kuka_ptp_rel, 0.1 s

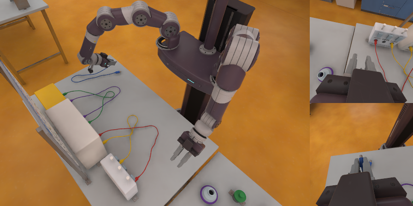R joints 35 65 18 68 150 -74 -18, 270 -469 88, -77 -4 -64, -5 100 0, 14. L joints 22 20 39 116 -25 -42 3, 474 290 184, 74 0 -68, 0 -100 0, 28. Torso joints 778. Base. Camera 745 423 966, -42 -42 -80, -73 68 2

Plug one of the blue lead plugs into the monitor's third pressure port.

R: PTP_REL {A1 -4.01, A2 -2.69, A3 1.62, A4 3.06, A5 -3.00, A6 2.52, A7 0.54}
R: GRIP(0.0)
